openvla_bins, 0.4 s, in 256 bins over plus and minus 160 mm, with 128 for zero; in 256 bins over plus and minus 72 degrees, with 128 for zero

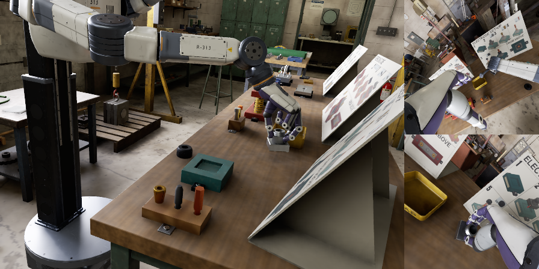R 199 0 807, -9 93 36, 96 17 -21, 22, tips 15 29 124, 24 67 126, 5 66 125, -10 41 57, -22 41 52. L 17 -404 837, -10 93 36, -93 -21 29, 96, tips 15 12 123, 21 -106 124, 4 -106 125, -13 -107 122, -28 -104 102. Camera 1192, 10 -93 -36

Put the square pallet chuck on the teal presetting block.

71 129 83 127 139 133 21 128 128 128 128 128 128 128 128 128 128 129 127 128 128 128 128 128 128 128 128 128 255 128 128 128 128 128 128 128 128 128 128 128 128 128 128 128
